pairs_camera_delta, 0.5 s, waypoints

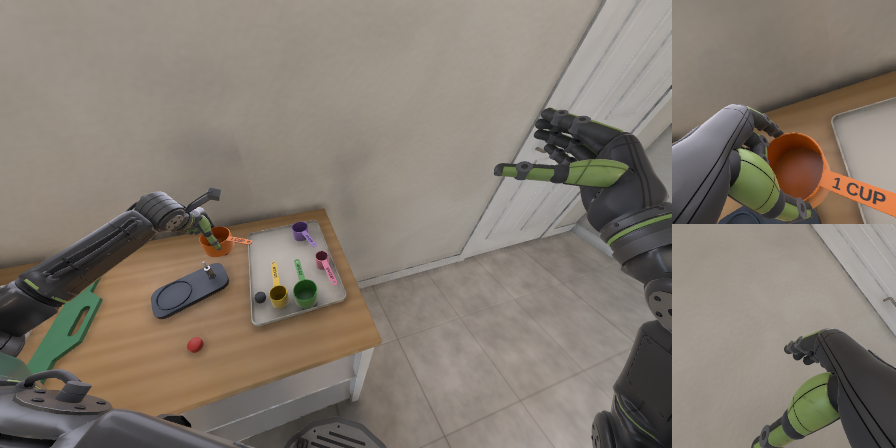R 260 -109 305, -65 -50 57, 70 -67 22, 96, tips 15 -12 123, 21 106 124, 4 106 125, -13 107 122, -28 104 102. L -363 34 674, 18 65 74, 52 58 -63, 56, tips 15 2 125, 15 -93 126, 6 -45 63, -10 -41 57, -22 -42 51. Base. Camera 637, 0 -74 -67

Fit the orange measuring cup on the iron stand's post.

R: position x=+0 y=+0 z=+0 rotation rx=+0.1 ry=+0.0 rz=+0.0 | L: position x=-73 y=+49 z=-44 rotation rx=-0.8 ry=-21.0 rz=-18.9 grip=-15 thumb thumb_x=+0 thumb_y=-14 thumb_z=+1 index index_x=+0 index_y=+13 index_z=+1 middle middle_x=+0 middle_y=+0 middle_z=+0 ring ring_x=+0 ring_y=-2 ring_z=-1 little little_x=+0 little_y=+0 little_z=+0 | base forward=+0 left=+0 turn_left=+0.0
